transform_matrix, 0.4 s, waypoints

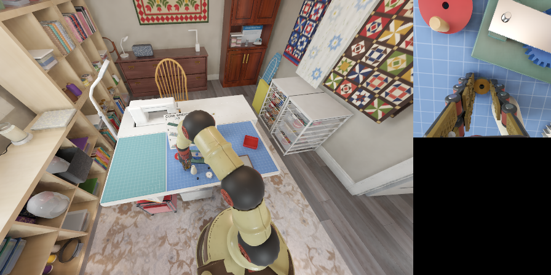R 580 174 27, 0 0 -100, 4 -100 0, 25. Camera 53 173 988, 61 -18 -77, -28 -96 0
matrix: 0.999 0.037 -0.003 0.580 0.037 -0.999 0.002 0.174 -0.003 -0.002 -1.000 0.027; gripper: 0.025

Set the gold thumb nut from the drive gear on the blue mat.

matrix: 0.999 0.037 -0.003 0.580 0.037 -0.999 0.001 0.174 -0.003 -0.001 -1.000 0.027; gripper: 0.038
